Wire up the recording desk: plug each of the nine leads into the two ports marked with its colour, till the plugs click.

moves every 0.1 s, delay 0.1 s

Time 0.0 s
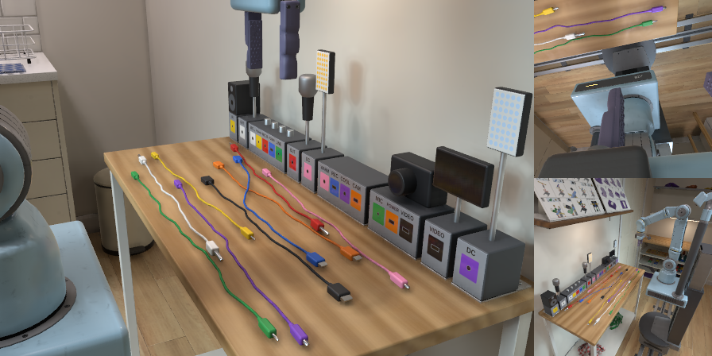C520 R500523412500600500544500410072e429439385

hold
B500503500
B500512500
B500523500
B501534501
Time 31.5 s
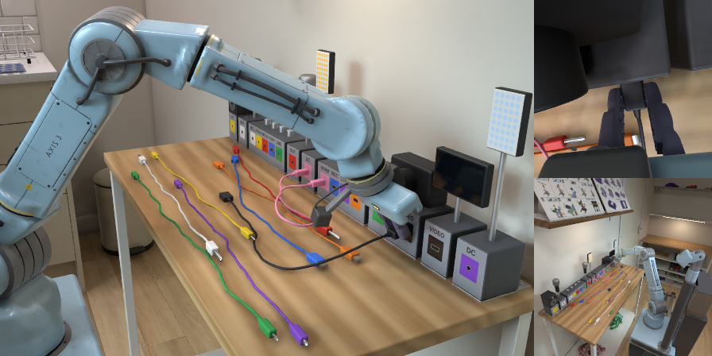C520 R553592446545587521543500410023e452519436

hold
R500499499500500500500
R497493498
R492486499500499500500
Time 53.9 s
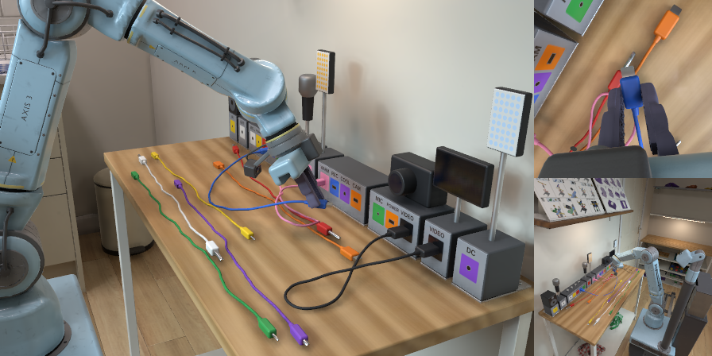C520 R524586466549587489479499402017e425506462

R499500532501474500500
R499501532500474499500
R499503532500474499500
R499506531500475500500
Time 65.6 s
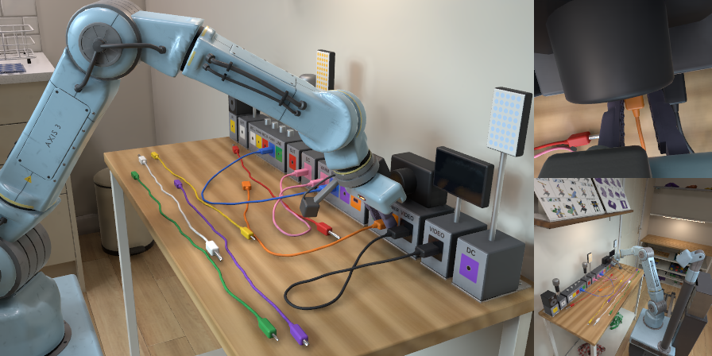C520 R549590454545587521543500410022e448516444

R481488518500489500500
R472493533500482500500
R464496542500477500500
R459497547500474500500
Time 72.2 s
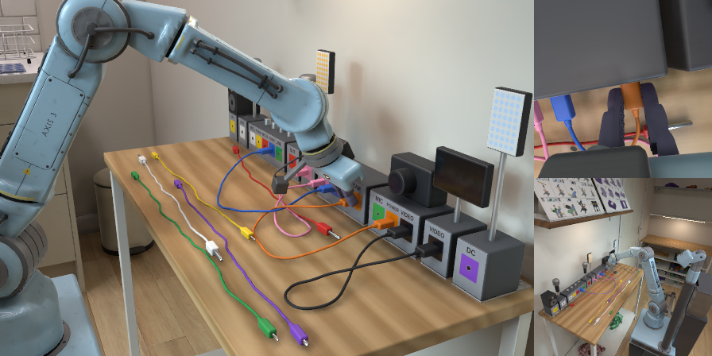C520 R538591477543588520542500409017e443512454

R502500500
R501500500
hold
hold
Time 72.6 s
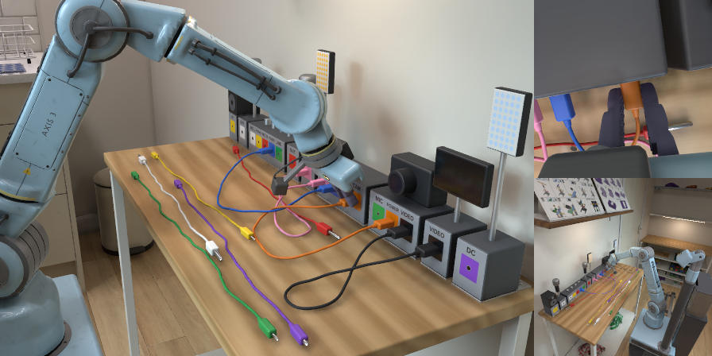C520 R538591477545587520542500409017e442512453

R501500500500500499510
R501500500500500499505
hold
hold
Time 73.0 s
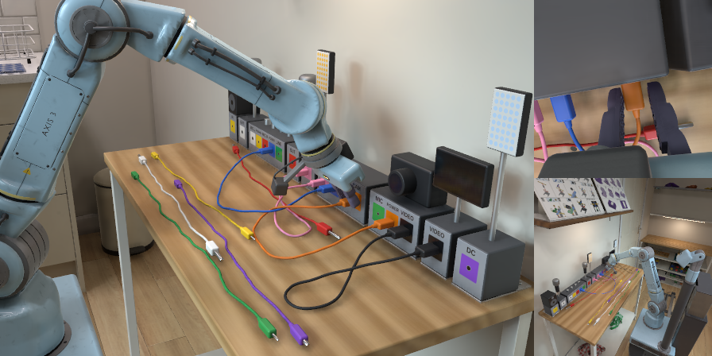C520 R538591477545587521542500409022e442512454

R499496499
R495489498
R488485504500497500536
R480488517500492500500
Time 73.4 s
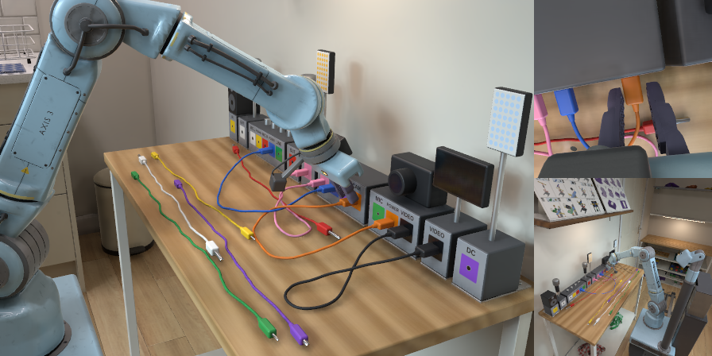C520 R536588478545587521543500410022e438510453

R474493531500487500500
R468495542500483500500
R466497549500481501500
R465499550500481501500
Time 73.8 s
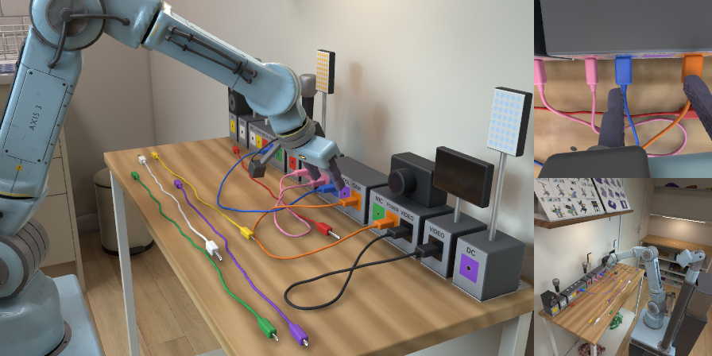C520 R523585494539587531563500422058e431507455

R465500550499481501500
R467500550499481500500
R467501550500481500500
R467500549500482501500
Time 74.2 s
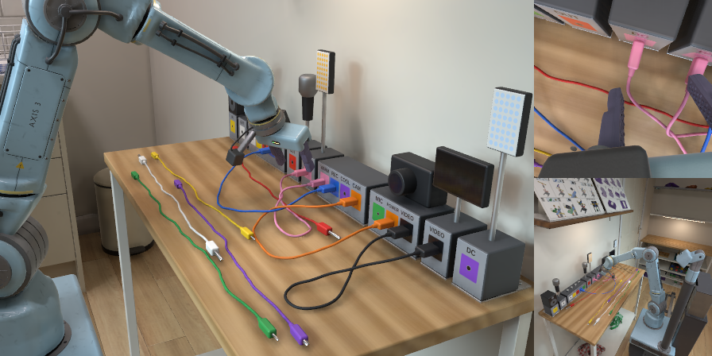C520 R508585516528587540582499443058e428506458

R467500550500482501500
R469500550500481500500
R469500550500481500500
R469500551500481500500
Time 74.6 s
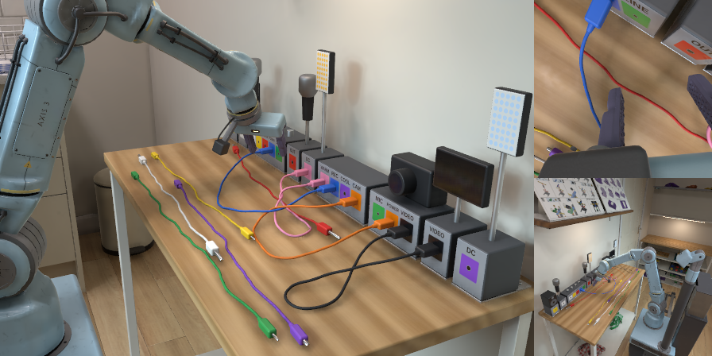C520 R493585538516588546595500469058e430507463

R469499551500481500500
R470500550500482501500
R470502550500482500500
R470505550500482500500
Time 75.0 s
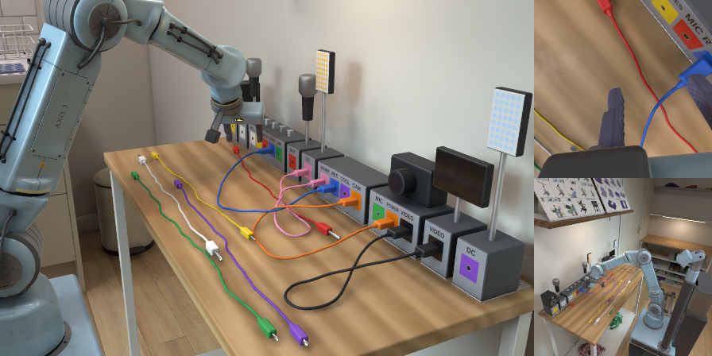C520 R480585560502588548600500496058e435511472

R474508548500482500500
R484514540500485500500
R491513528500490500500
R497507512500495500500
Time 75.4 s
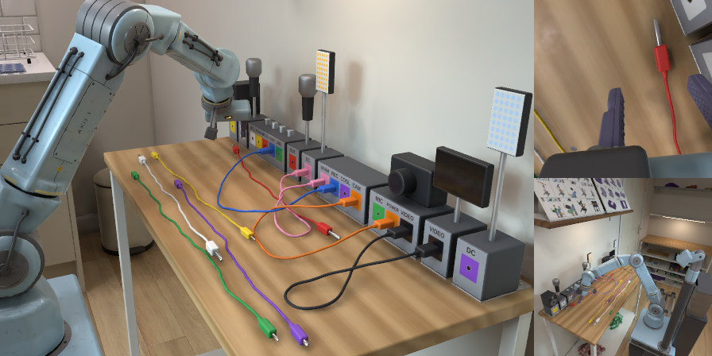C520 R471591577492588547598500518058e442518483

hold
hold
hold
R500500500
R500502501
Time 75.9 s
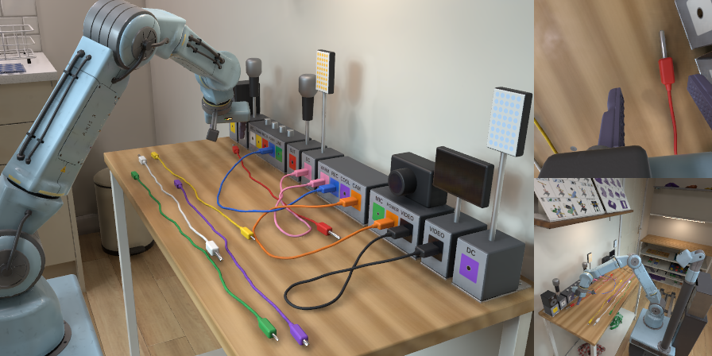C520 R471591578491588547598500520058e443518483

R501513506502500501500
R502524510503499501500
R502523507
R500514502501499500460
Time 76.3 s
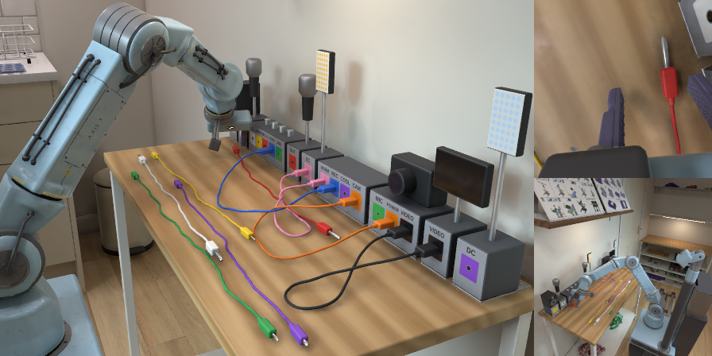C520 R472598580490587549598500520058e447522486

R500506500501500500460
R500502500500500500460
R499499500500500500460
R500499500500500500468
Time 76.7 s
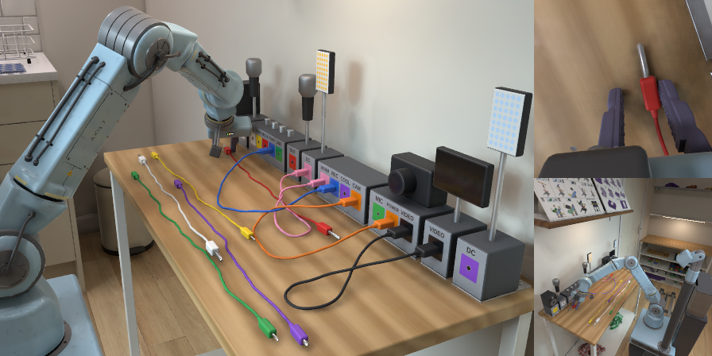C520 R472600580489586549598500521018e448522486

hold
hold
hold
R500499500
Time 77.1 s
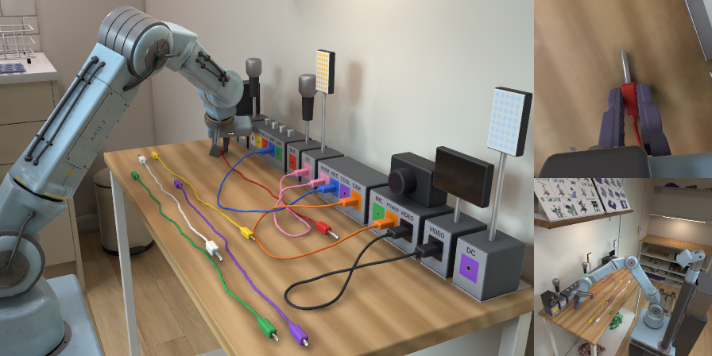C520 R472600580489586549598500521013e448522486

R498492498
R495483497500501500500
R490474507500507500500
R485468522500514500500
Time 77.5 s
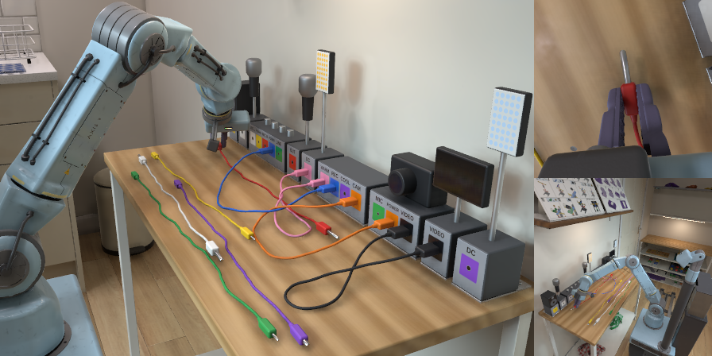C520 R470593581491586550599500516013e443519485

R481465534500519500500
R481463540500522500500
R486463545500523500500
R493463546500523500500
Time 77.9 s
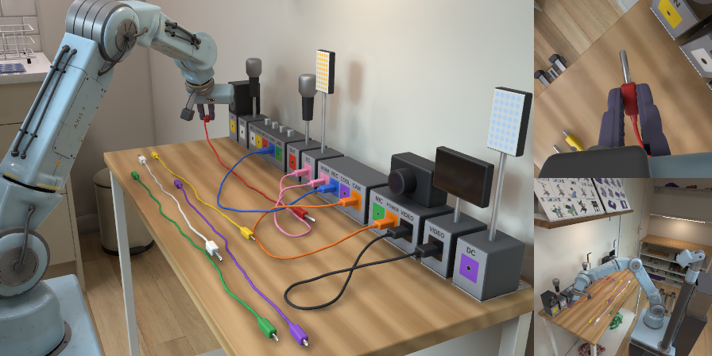C520 R462577598507587550599500486013e430518496

R503473524500523500500
R510484494500524500500
R518498466500525500500
R521514451500524500500
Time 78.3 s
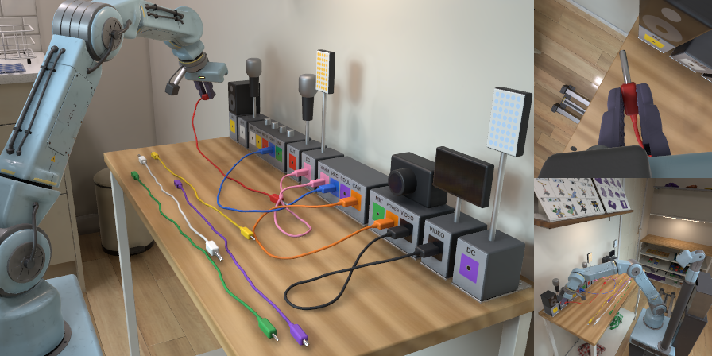C520 R465570598524587544588500452013e422517500

R522522445500524500500
R522524444500524500500
R523525446499524500500
R524527445499524500500
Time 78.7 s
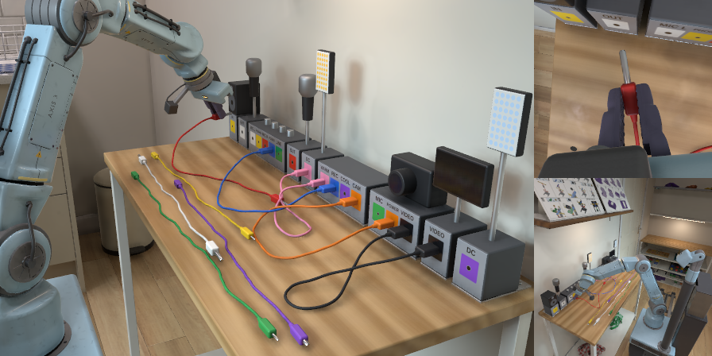C520 R476580574538586533565501424013e416510489

R524526453499521500500
R525524461500518500500
R521518478500512500500
R515512494
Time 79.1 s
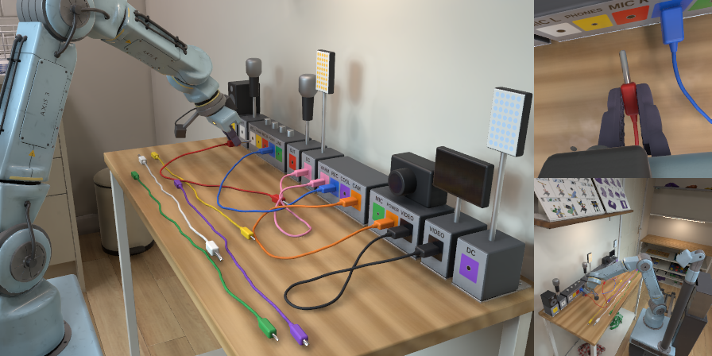C520 R486590558545586522543501410013e416510488

R508506502
hold
hold
hold
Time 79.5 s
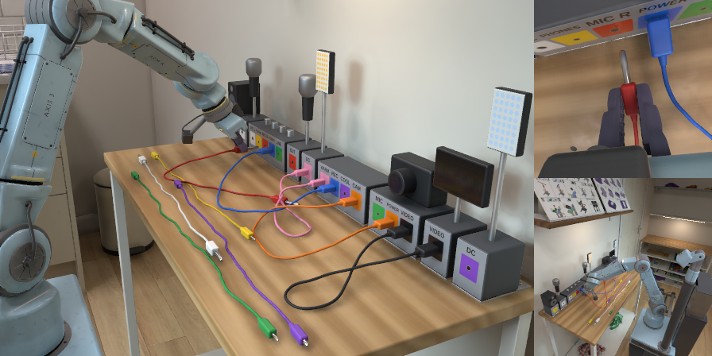C520 R488591558545586522543500410013e418511490

hold
R500499501
hold
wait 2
R505500502
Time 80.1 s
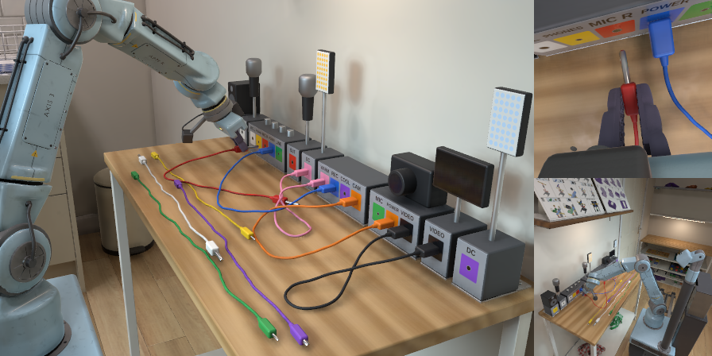C520 R488591559545586522543500410013e418511490

R509501505
R510501506
R509500505
R511500505
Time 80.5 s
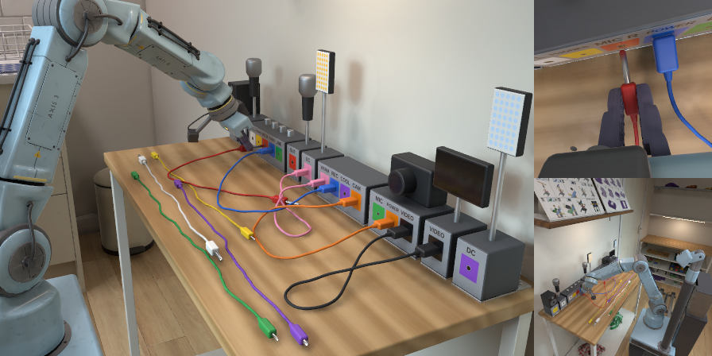C520 R492591561545587522543500410013e420512492

R514500506
R516500507
R516501507
R517502508
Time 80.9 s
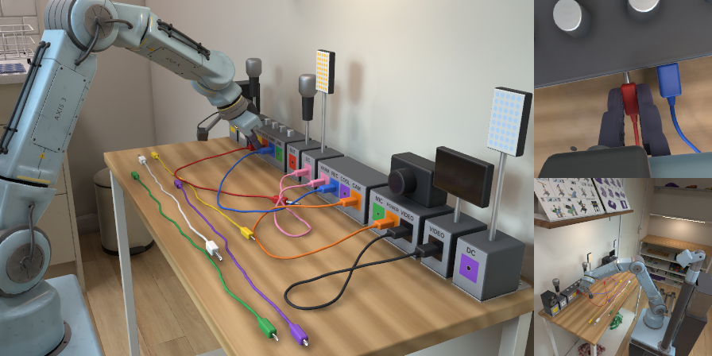C520 R497592563545587521542500409013e424515495

R519503509
R514503506
hold
R507501503
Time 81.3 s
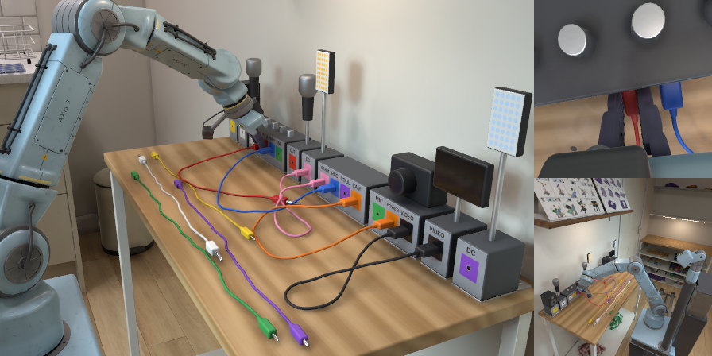C520 R499592564544588520542500409013e426516496

R501500501
R500499500
hold
hold
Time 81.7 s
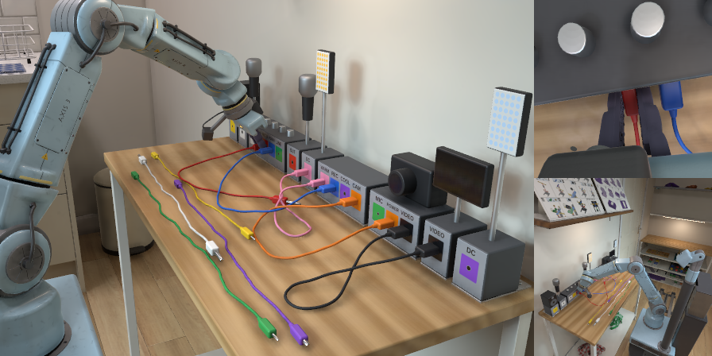C520 R499592564545587521542500409013e425516496

R500499500500500499510
R500499500500500499505
hold
hold
R498496499
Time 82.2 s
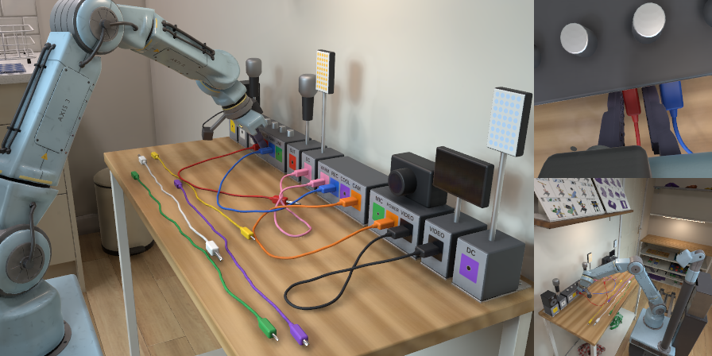C520 R499591564545587521543500410018e425516496

R495489498
R495486490500503500500
R499489477500510500503
R503492463500517500500
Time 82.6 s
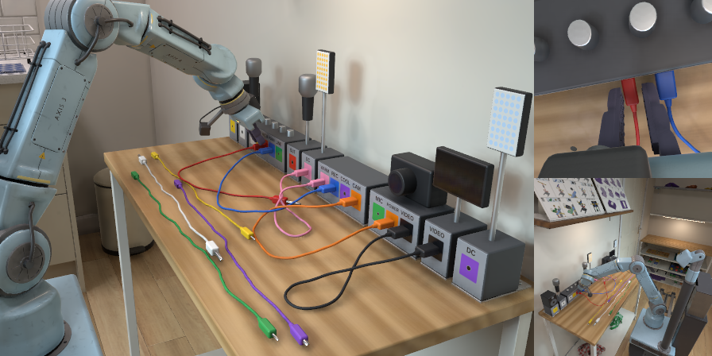C520 R497587561546587520539500408018e422513492

R507495454500521500500
R508497449500522500500
R508499446500523500500
R508500446500523500500
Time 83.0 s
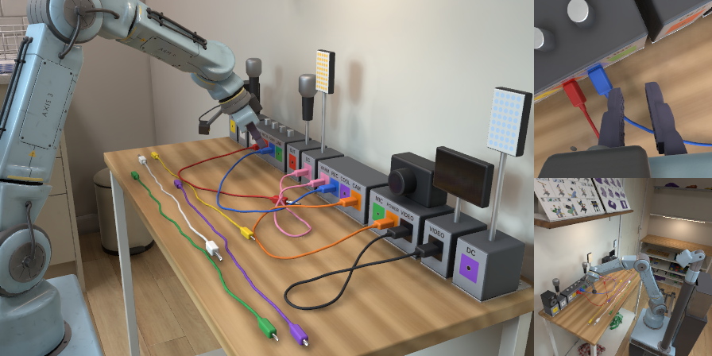C520 R500585540550586505509500400021e417509486

R508500446499523501500
R507502445499524501500
R506505446500524500500
R506510451500522500500
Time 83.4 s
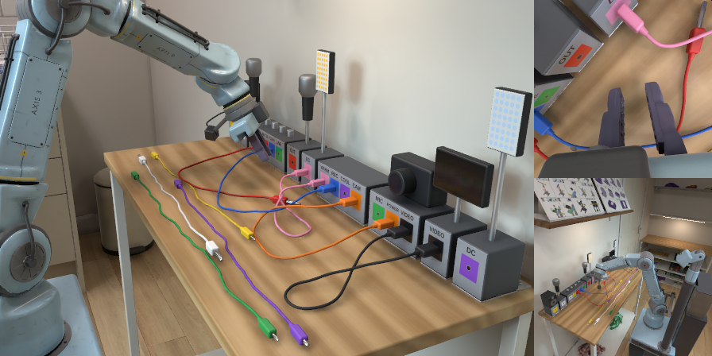C520 R504585517548587487474500403021e416507482

R505514460499519500500
R503513473499514500500
R501507489
hold
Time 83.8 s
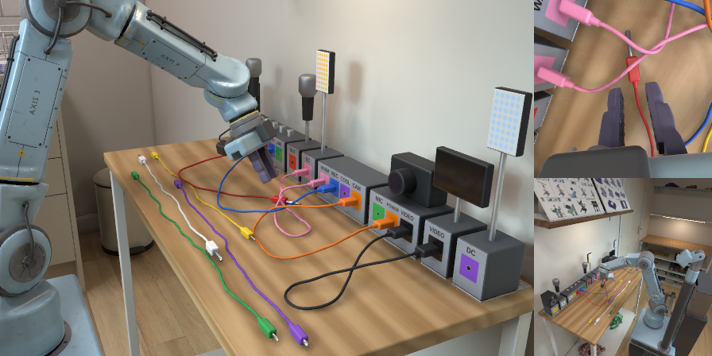C520 R506590502544586476451500413021e418508482

R500500500
hold
R499507501
R498519503
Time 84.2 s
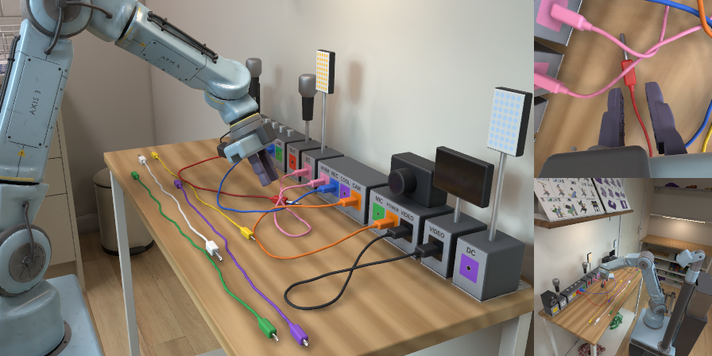C520 R506592502544586475452500413021e418508483

R498524504501500501500
R499518502
R502510499500500500500
R506504496
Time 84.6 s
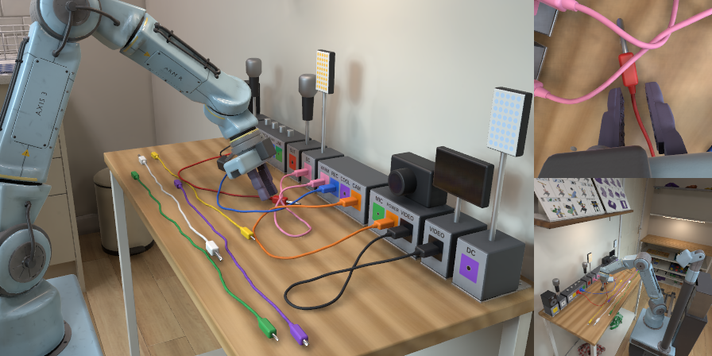C520 R505599503543587476452500413021e420510486

R510501494
R511499493
R509500495500500500479
hold
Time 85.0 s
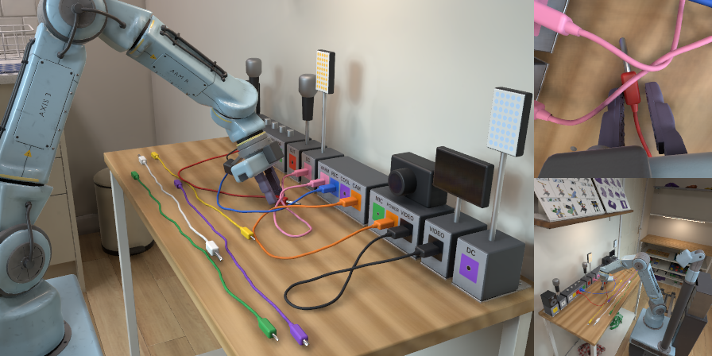C520 R510599500543587476452500412021e423511486

hold
hold
hold
hold
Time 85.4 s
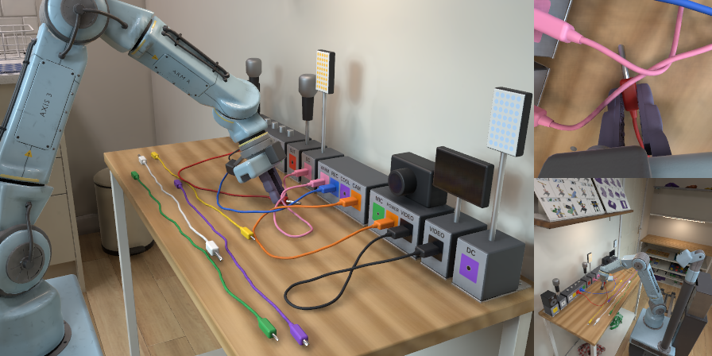C520 R510600500543587476452500413013e423511486

R495499503
R486499508
R479499512
R477499513
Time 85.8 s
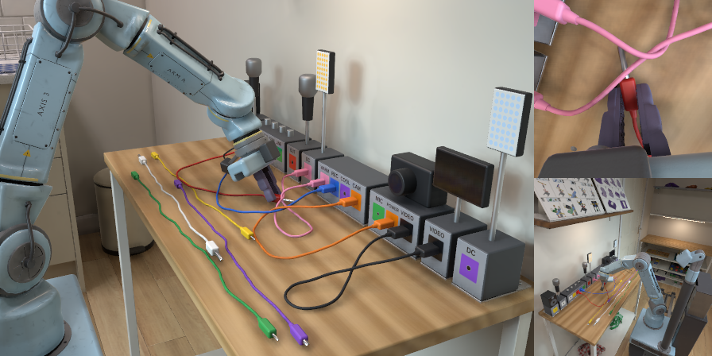C520 R505599503544587476452500412013e420510486

R481495511
R487487507
R494478503
R498468501
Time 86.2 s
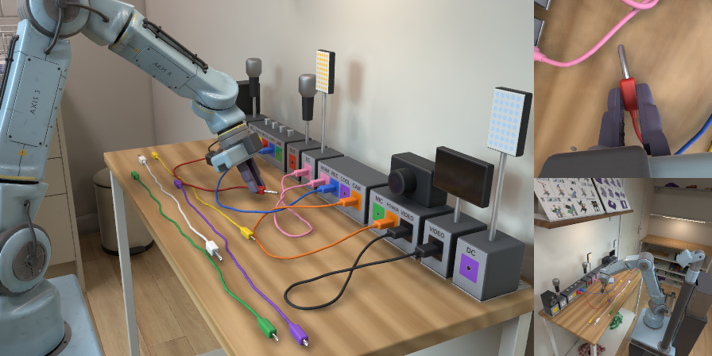C520 R499594506544587476452500413013e415507483

R500472502500496500500
R502486506500490500500
R503498511500484500500
R502500515500479500500
